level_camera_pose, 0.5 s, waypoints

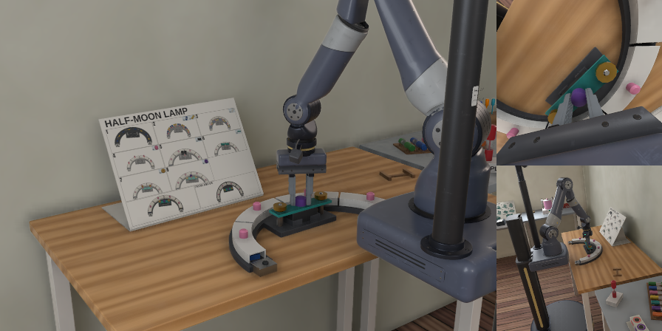R 117 548 1350, 0 100 0, -100 0 -7, 26. Base. Camera 612, 0 32 95, 100 1 0
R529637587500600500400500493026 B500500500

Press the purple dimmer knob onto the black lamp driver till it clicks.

R529636587501600500400501494037
